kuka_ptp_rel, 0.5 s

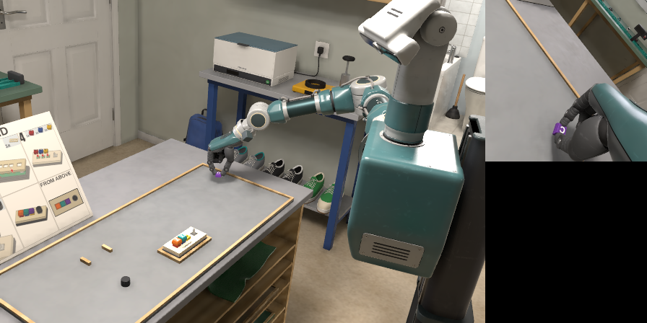R joints 89 80 -109 90 89 -32 0, 543 -438 50, 2 0 -100, 99 16 2, 3, tips 15 33 124, 16 59 125, 7 44 68, -10 40 60, -21 41 54. Torso joints 663. Base. Camera 90 878 762, 25 -87 -43, -95 -31 8

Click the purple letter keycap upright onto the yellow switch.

PTP_REL {A1 -3.31, A2 -4.31, A3 7.60, A4 -1.45, A5 27.11, A6 -12.90, A7 -46.34}
GRIP(0.0)
SET_thumb({thumb_x 1.0, thumb_y 0.3, thumb_z 0.4})
SET_index({index_x 0.4, index_y -1.7, index_z -0.2})
SET_middle({middle_x 0.1, middle_y 0.1, middle_z -3.2})
SET_ring({ring_x 0.1, ring_y 1.1, ring_z -1.6})
SET_little({little_x -0.3, little_y 0.9, little_z -2.4})
